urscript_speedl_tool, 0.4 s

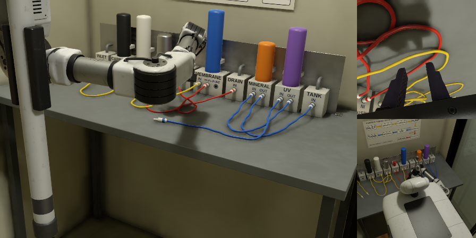R -26 407 1332, -34 86 38, -74 1 -68, 30. Base. Camera 479, 1 36 93, 100 -4 0

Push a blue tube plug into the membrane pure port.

speedl(in_tool([0.178, 0.138, -0.100, -0.59, 0.02, -1.01]), a=5)
rq_move(185)
set_base([0.000, 0.000, 0.000])
